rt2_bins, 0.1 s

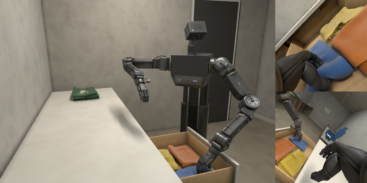R 406 -193 1008, 14 15 -98, 66 72 21, 53, tips 13 7 105, 18 72 105, 3 73 105, -10 73 102, -24 75 92. L 490 228 682, -4 3 -100, -75 66 5, 46, tips 13 -10 105, 17 -68 106, 3 -69 105, -11 -69 102, -23 -71 92. Base. Camera 1463 415 1372, -82 -52 -24, -53 85 -2

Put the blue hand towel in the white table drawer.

0 128 128 128 128 128 128 86 128 128 128 128 128 128 128 128 128 128 128 128 128 128 128 128 128 128 128 128 128 80 128 130 128 128 126 128 128 126 128 128 126 128 128 126 128 128 128 128
